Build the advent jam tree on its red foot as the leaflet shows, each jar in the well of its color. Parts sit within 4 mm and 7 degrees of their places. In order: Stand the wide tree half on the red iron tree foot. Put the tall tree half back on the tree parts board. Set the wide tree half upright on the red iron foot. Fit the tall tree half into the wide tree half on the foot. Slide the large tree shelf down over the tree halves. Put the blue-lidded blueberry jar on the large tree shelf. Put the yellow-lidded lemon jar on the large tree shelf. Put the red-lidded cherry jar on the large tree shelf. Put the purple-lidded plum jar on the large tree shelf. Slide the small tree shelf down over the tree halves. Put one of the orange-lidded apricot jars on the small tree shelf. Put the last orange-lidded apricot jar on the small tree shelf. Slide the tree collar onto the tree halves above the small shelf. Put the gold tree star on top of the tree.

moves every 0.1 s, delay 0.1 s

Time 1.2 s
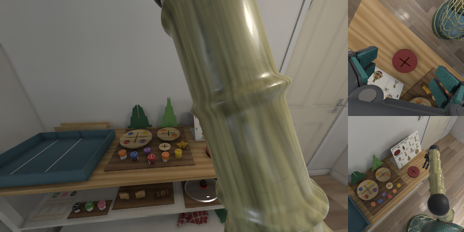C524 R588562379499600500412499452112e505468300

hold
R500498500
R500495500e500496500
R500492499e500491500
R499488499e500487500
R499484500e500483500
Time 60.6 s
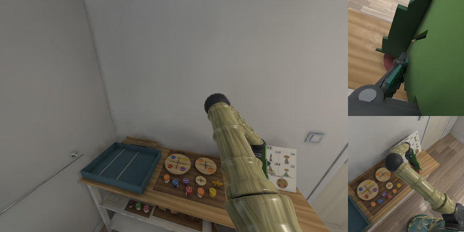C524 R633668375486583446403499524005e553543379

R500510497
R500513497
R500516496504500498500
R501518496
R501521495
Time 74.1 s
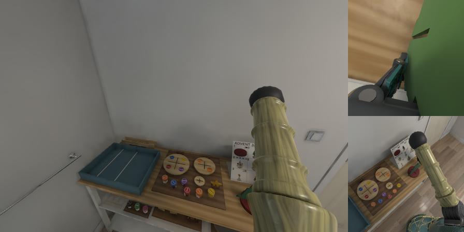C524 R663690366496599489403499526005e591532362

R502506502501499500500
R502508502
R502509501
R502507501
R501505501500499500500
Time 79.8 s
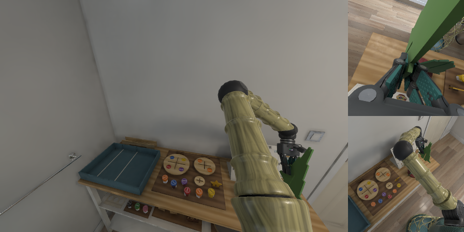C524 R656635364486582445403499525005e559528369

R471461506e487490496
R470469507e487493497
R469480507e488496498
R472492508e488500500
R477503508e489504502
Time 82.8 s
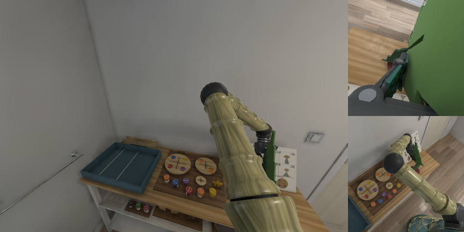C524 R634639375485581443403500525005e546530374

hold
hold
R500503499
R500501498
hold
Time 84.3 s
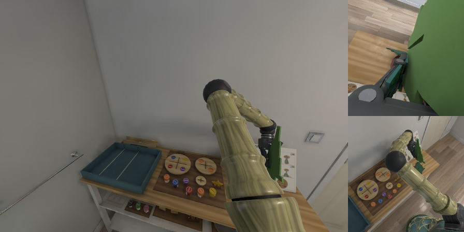C524 R640632375485581443403499525005e548526373

R536521487509500499500e533500498
R537528485511500498500e536501497
R536529486511500497500e537501496
R534531487510500497500e537502495
R531533488510500497500e536505495
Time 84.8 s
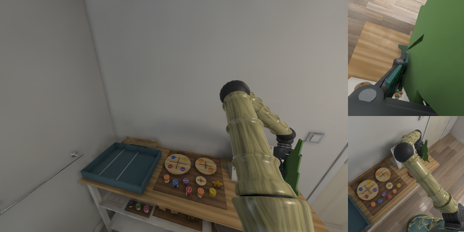C524 R659645368486589457403497525005e566527372

R525536490508500498500e532510497
R516539493506500499500e527515500
R508541497
R502540498
R499539499501500499500
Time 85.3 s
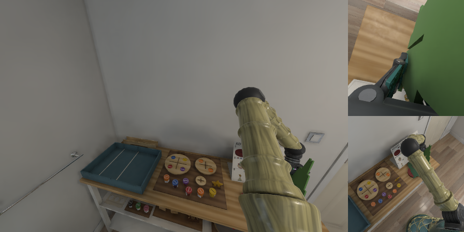C524 R669666364487593466403496525005e583534371

R498539498e512524505
R497538498
R497536499
R497528499
R497518498
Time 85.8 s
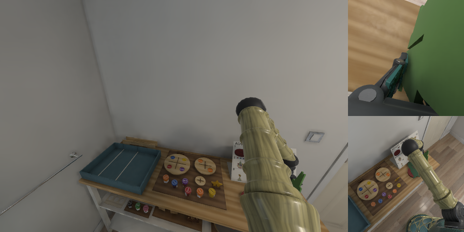C524 R666688363487593466403496525005e587546372

R497508497
R496501497
hold
R496497498
hold
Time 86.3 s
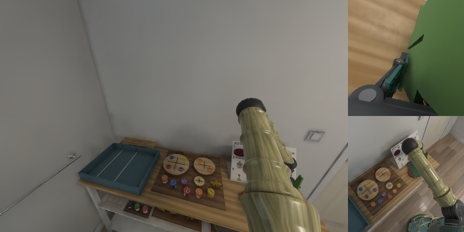C525 R663692361488593467403496525005e583547370

hold
R496498499
R495498499
R496498499
R497499499
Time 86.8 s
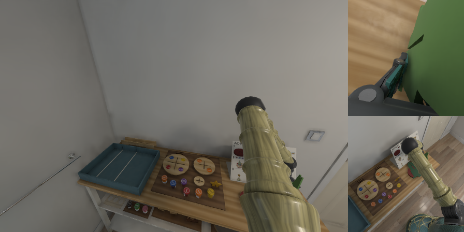C525 R661691360488594467403497525005e581545369

hold
hold
hold
R500502501
R501503501
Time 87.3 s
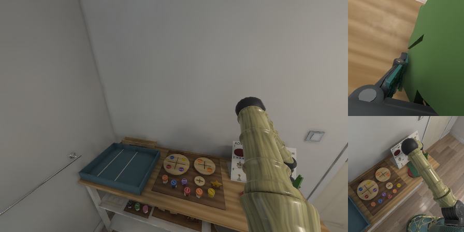C524 R662690361488593467403497525005e584546371

R501505500
R501506500
R501506500500500499500
R500506500e507517502
R500505500e507516502
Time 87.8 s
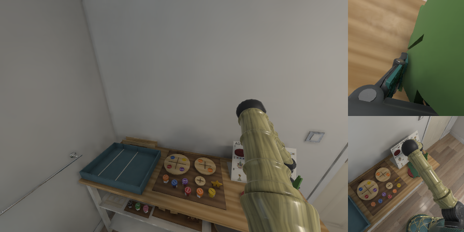C524 R665692363489594467403497525005e587548372

R500504500
hold
hold
hold
hold
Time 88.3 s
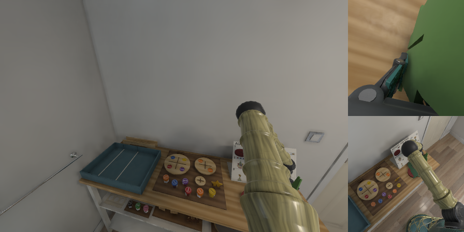C524 R666694363489594467403497525005e589551373

hold
hold
R500500499
R501500499
hold
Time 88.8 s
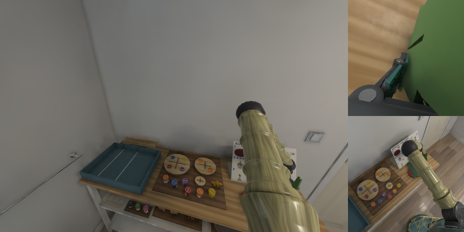C524 R666694363489594467403497525005e588551373

hold
hold
hold
R498500499500500500510
R498500499500500500508
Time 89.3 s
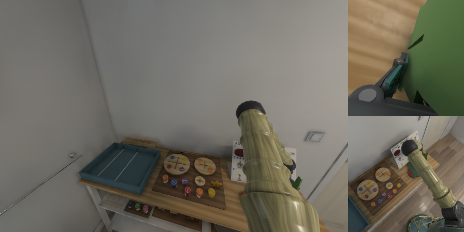C524 R665694362489594467403497525006e587550372

hold
hold
hold
hold
hold
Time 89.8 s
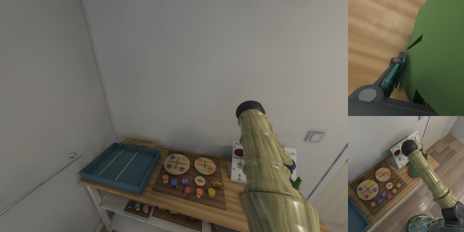C524 R665694362489594467403497525014e587550372

R499499500499500500500
R499497500497499501500
R500495501494499501500
R500493500492500502500
R500490501491500502500
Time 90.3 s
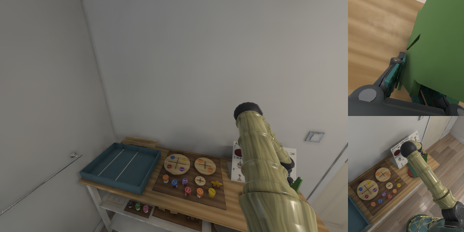C524 R666692363488591461403498525014e586552374

R500489500490500502500
R499488501491499501500
R499489500493499501500
R499489500495500501500
R500489499496500501500
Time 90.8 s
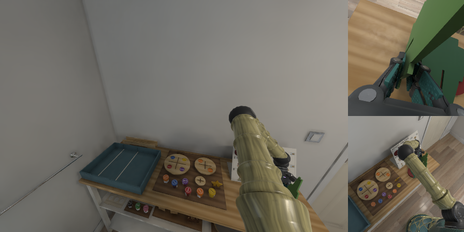C524 R666686363486584447403499524014e583558376

R499492499497500501500
R499495499
R499497499499500500500e502510501
Re504511501
R499500499
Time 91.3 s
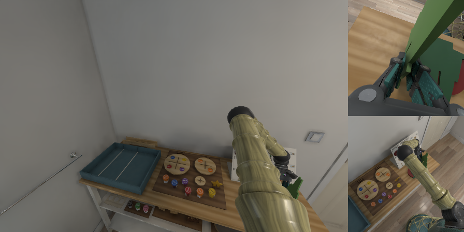C524 R666683363485582444403499524014e581558377

R499500499500500500486
hold
hold
hold
hold
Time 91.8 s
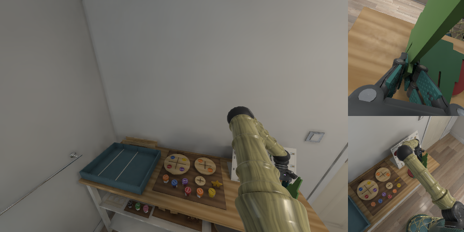C524 R666683363485581444403499524005e580559377

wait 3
R499498499
R499495499
R498491499
R498487499
R498481500
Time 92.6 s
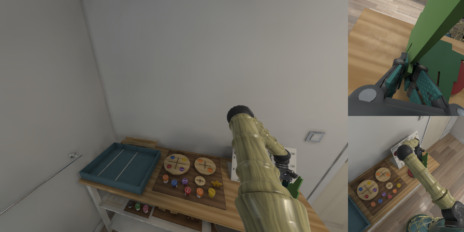C524 R665681363485582444403499524005e579557376

R498477499
R496475500499499500500
R493473503500498500500e497497500
R488470509500495500500
R483468513499493500500
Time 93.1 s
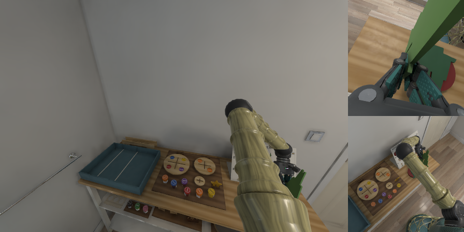C524 R663669363486582444403499523005e572548375

R478463519499490500500
R475460521499489500500
R471460525500487500500e476490500
R469462527500486500500e475492500
R468464529499484500500e475493499
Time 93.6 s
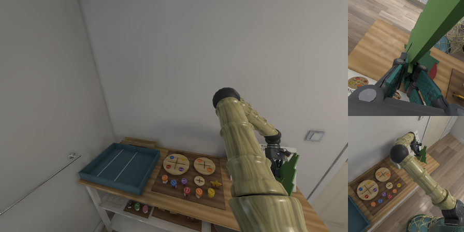C524 R651650373497582443400499504005e552535373

R468468531499484501500e478495498
R468473533499484501500e478497498
R468477536499483501500e477497497
R468482538500482501500e475496496
R470487539500482500500
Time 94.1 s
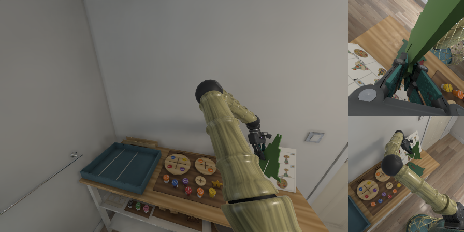C524 R638631393514582444404499473005e537527372

R469492540500482501500
R465492539499482501500e469498493
R459491538500482500500e468500493
R456493536501481499500e469501493
R456496536501481500500e473502494
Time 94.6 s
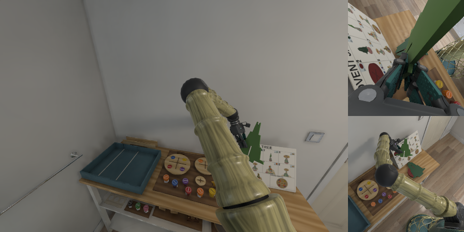C524 R619626413532581451418497443005e520525368

R459498537500482500500e478505496
R463500539500483500500e480506497
R464504540500484501500e481507497
R461505539500484501500e482508497
R459507537500484500500e483512499
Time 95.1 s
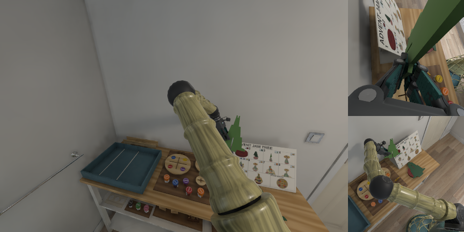C524 R598626435546582465441498419005e508527366

R460512535501485500500
R463521534501486500500
R469531531501487500500
R473538527500488500500
R477541521500491500500e492531508
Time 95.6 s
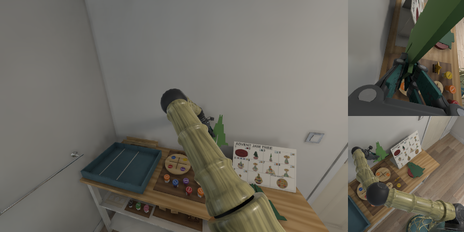C524 R578635454554582478465498406005e501537368

R482541515501495500500e495532509
R488539509e498529508
R493536506501499501500e500526507
R497531503
R498526502
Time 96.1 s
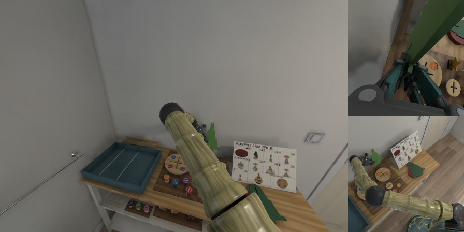C524 R569657462555582483474498403005e499553372

R498522501
R498519500
R498515500
R499512499
R499510499
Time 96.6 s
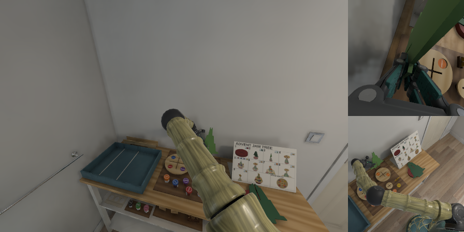C524 R568669463555582484474498403005e501561375

R500507499
R500504500
R499502500
hold
hold
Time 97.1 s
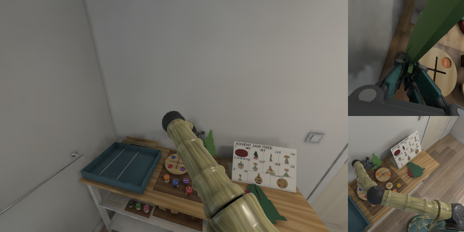C524 R568673463555582484474498403005e501564375

R500499499
hold
R500499499500500499500
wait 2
R500500500
R500501501
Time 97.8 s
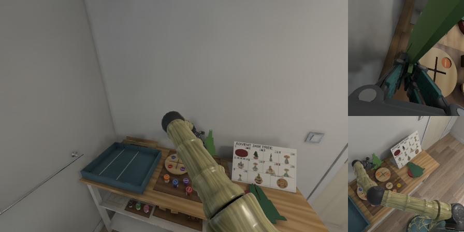C524 R568673463555582484474498403005e501564375

R501502501
R501503501
R500504500501501500500
R500504499
R500504499
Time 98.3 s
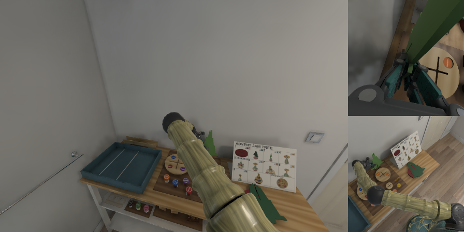C524 R569675464555582484474499404005e502566376

R500504499
R500505500
R500499500
hold
hold
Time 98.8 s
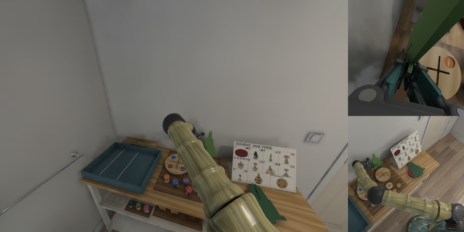C524 R569676464555582484473499404005e502567376

hold
hold
hold
hold
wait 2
R500498500500499499500
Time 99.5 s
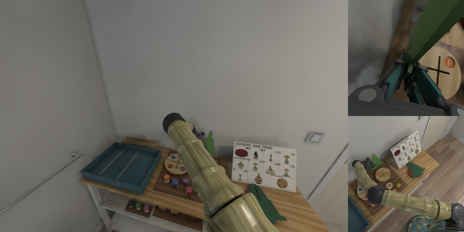C524 R569676464555582484473499404005e502566376

hold
R500500499
R500502499
R499504499
R500499500
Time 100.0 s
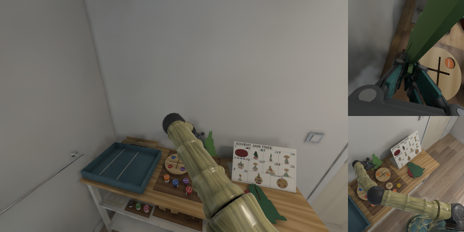C524 R569676464556581484474499403005e502566376

R500499500
hold
hold
hold
hold
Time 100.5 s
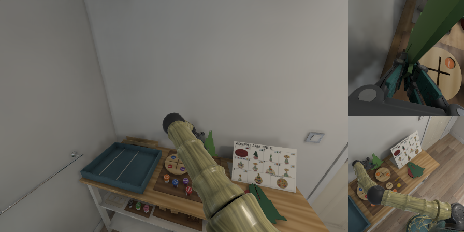C524 R569676464556582484474499403005e502566376

hold
hold
R499499499
R499498499
hold
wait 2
